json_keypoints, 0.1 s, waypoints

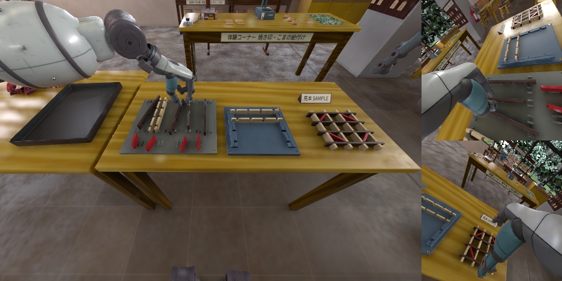R 593 -447 240, 0 0 -100, 100 0 0, 119, tips 21 -14 152, 30 130 154, 6 130 155. L 707 133 82, -2 3 -100, -62 79 4, 3, tips 21 -41 153, 24 -75 155, 8 -54 93. Base. Head 3 52. Camera 251 3 421, 61 3 -79, 4 -100 0
{"right": {"points": [592.4, -447.1, 360.3, 523.2, -446.9, 240.1, 662.2, -446.9, 240.4], "thumb": [21.3, -13.6, 151.9], "index": [29.9, 129.6, 153.6], "middle": [5.8, 130.3, 154.5]}, "left": {"points": [708.5, 128.5, 201.6, 699.5, 141.8, 82.2, 713.8, 123.6, 81.3], "thumb": [21.2, -41.1, 152.7], "index": [24.1, -74.9, 154.8], "middle": [8.3, -54.4, 92.7]}, "base": [0.0, 0.0, 0.000], "head": [0.045, 0.909]}

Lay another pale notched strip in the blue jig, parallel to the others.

{"right": {"points": [592.6, -446.3, 360.3, 523.0, -446.2, 240.4, 662.0, -446.3, 240.3], "thumb": [21.2, -13.5, 151.9], "index": [30.0, 129.5, 153.6]}, "left": {"points": [717.6, 193.9, 195.6, 711.7, 214.1, 76.8, 719.9, 192.1, 75.0], "thumb": [21.2, -40.9, 152.8], "index": [23.3, -74.1, 154.9], "middle": [8.2, -55.3, 92.1]}, "base": [0.4, -0.2, -0.001], "head": [0.038, 0.909]}
